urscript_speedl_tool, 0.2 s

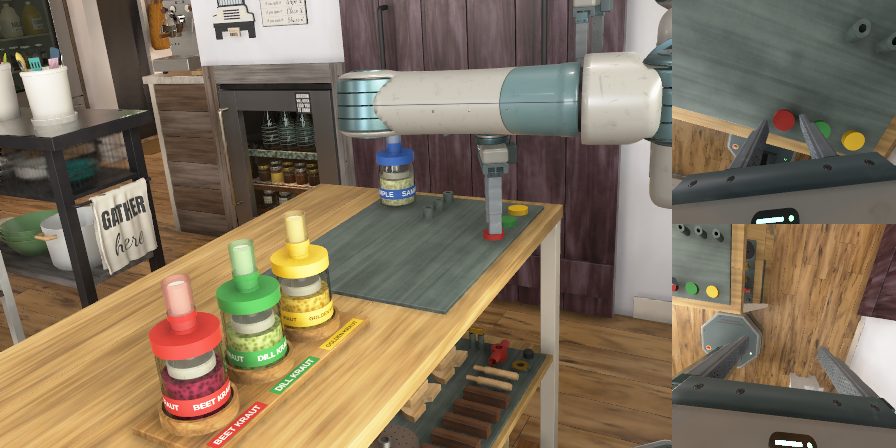R 564 255 1621, 0 100 0, 53 0 85, 128. L 269 493 1300, 0 100 0, 12 0 99, 58. Base. Camera 532, -3 34 94, 100 10 0

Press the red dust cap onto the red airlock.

speedl(in_tool([0.000, 0.000, 0.000, 0.00, 0.00, 0.00]), a=5) # right
rq_move(0) # right
speedl(in_tool([0.000, 0.000, 0.000, 0.00, 0.00, 0.00]), a=5) # left
rq_move(140) # left
set_base([0.000, 0.000, 0.00])
